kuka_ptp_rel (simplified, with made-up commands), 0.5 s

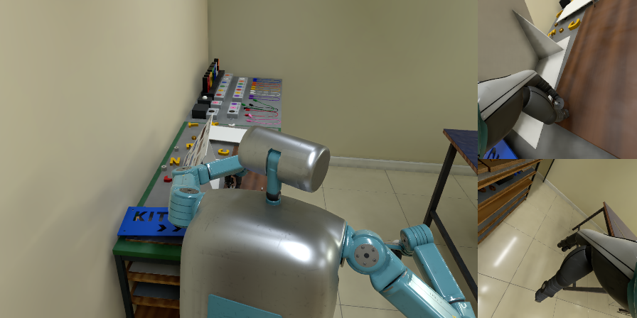R joints -22 55 31 144 53 -84 29, 335 -365 901, -12 0 -99, 99 0 -12, 96, tips 15 -12 123, 21 106 124, 4 106 125. L joints 76 31 -72 75 34 -98 101, 621 300 867, 0 0 -100, -46 -89 0, 11, tips 16 -28 125, 15 -64 126, 7 -45 63. Torso joints 271. Base. Camera -673 -160 1820, 82 28 -50, 33 -94 2

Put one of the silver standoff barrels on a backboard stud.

L: PTP_REL {A1 3.01, A2 1.02, A3 1.90, A4 2.92, A5 1.46, A6 -4.26, A7 -2.17}
L: GRIP(23.4)
L: SET_thumb({thumb_x -0.3, thumb_y 8.7, thumb_z 0.1})
L: SET_index({index_x -0.3, index_y -9.8, index_z 0.2})
L: SET_middle({middle_x 0.0, middle_y 1.1, middle_z 5.0})
